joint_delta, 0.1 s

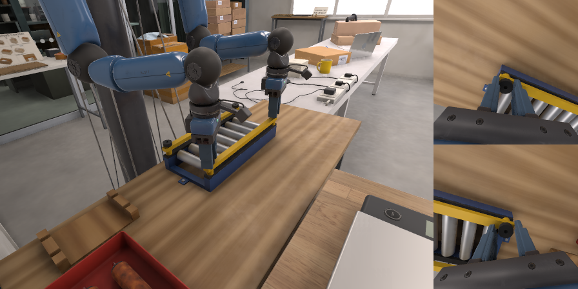R joints -14 2 96 0 -99 167, 441 -129 96, 0 0 -100, 45 -90 0, 34. L joints -1 2 97 0 -99 -167, 450 212 98, 0 0 -100, 22 -98 0, 25. Torso joints 845. Base. Camera 766 -497 435, -54 66 -52, 79 61 -4

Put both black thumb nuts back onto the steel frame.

R500500499500500500505 L501499499500502499515 B500500500
